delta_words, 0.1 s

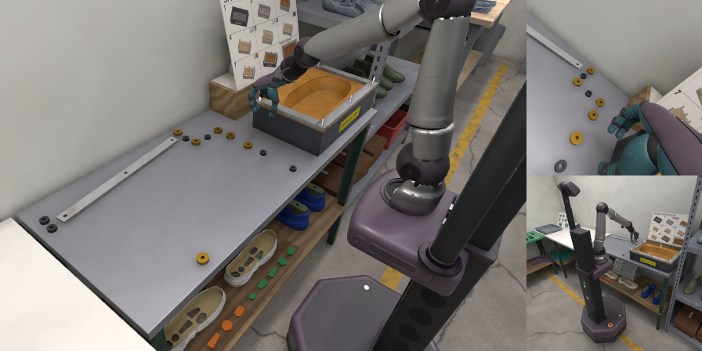R 38 553 974, 0 100 1, -84 0 55, 41, tips 15 19 125, 23 74 125, 6 75 126, -10 40 66, -22 39 59. Base. Camera 1509, 4 64 77, 100 -7 0

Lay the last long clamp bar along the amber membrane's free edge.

R left 59 down 6 near 28 tipleft 1 open 1t500500500i500500500m500500500r500500500l501500499 B500500500
